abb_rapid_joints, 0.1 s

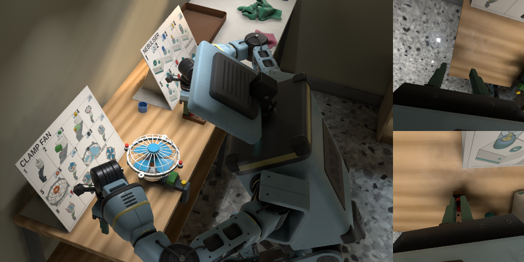R joints 125 77 -97 121 87 -86 43, 424 -380 42, 0 -1 -100, 2 -100 1, 11. L joints 129 55 -84 100 -85 100 36, 530 311 152, 1 0 -100, -17 -99 0, 53. Torso joints 304. Base. Camera 229 1087 1303, 7 -73 -68, -98 -17 8
T_ROB_R: MoveAbsJ [124.9,77.2,-96.5,121.4,86.9,-85.8,43.3], vmax, fine, tool0;
T_ROB_R: g_MoveTo 11.3;
T_ROB_L: MoveAbsJ [129.3,54.6,-83.6,99.6,-85.0,99.9,35.7], vmax, fine, tool0;
T_ROB_L: g_MoveTo 53.0;
Set_torso [303.8];
Set_base [0.0,0.0,0.0];

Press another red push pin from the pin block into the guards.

T_ROB_R: MoveAbsJ [126.6,76.8,-94.6,121.6,89.1,-88.6,40.4], vmax, fine, tool0;
T_ROB_R: g_MoveTo 0.3;
Set_base [0.0,-0.1,0.0];
